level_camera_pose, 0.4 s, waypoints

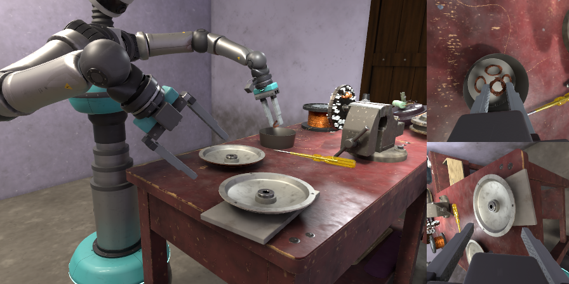R -14 171 544, 62 70 34, -62 71 -33, 80. L 225 232 1105, 33 94 -7, 71 -29 -64, 26. Camera 313, 0 27 96, 100 0 0
R497543386562570534438571467080 L556558526533594493571471436026

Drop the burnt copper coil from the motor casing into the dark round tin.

R497543386563570534438571468080 L557560527533594494571471436021
